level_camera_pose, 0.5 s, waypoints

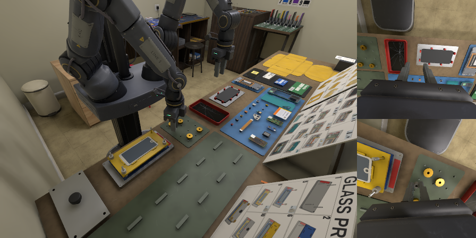R -11 493 522, 0 100 0, 33 0 94, 14. L 202 362 764, 0 100 0, 72 0 69, 35. Base. Camera 533, 1 65 76, 100 -1 0
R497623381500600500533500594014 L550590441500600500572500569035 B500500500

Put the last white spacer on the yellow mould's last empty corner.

R481609374500600500533500594009
